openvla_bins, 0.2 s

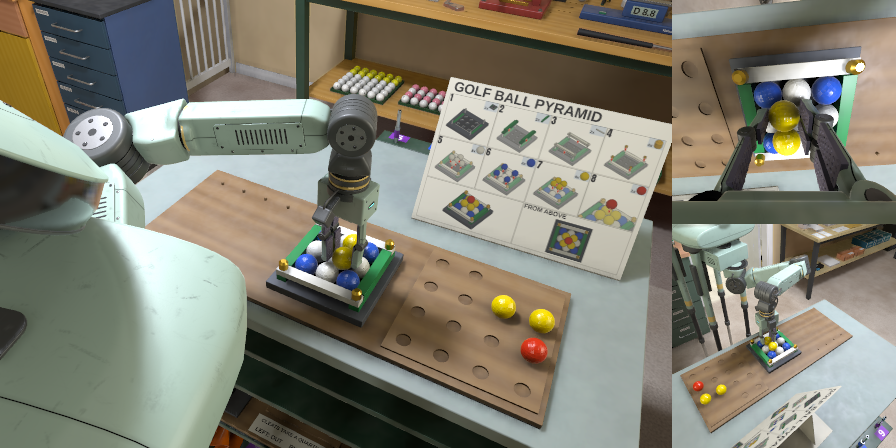R 14 48 898, -4 76 64, -84 -37 39, 39. Base. Camera 703, 4 -77 -64

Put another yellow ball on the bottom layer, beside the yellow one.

128 128 128 128 128 128 114 128 128 128
